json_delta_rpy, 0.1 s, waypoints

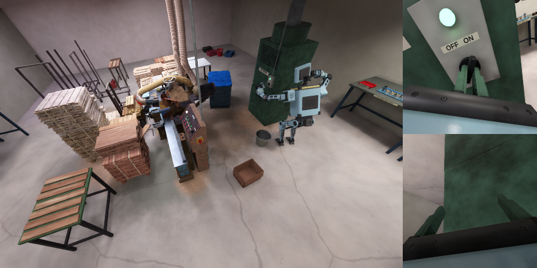R 418 -202 348, 62 -1 -79, 0 100 -1, 110. L 634 312 220, 20 -98 1, -80 -17 -57, 12. Base. Camera -1824 1726 1660, 70 -2 -71, -12 -99 -8

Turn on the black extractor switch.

{"right": {"position": {"x": 0.5, "y": 0.6, "z": -0.5}, "rotation": {"roll": 0.1, "pitch": 0.0, "yaw": -0.2}}, "left": {"position": {"x": 1.5, "y": 1.2, "z": -1.0}, "rotation": {"roll": -0.2, "pitch": -0.4, "yaw": 0.4}, "grip": 0.00}, "base": {"forward": -0.3, "left": -0.4, "turn_left": 0.0}}
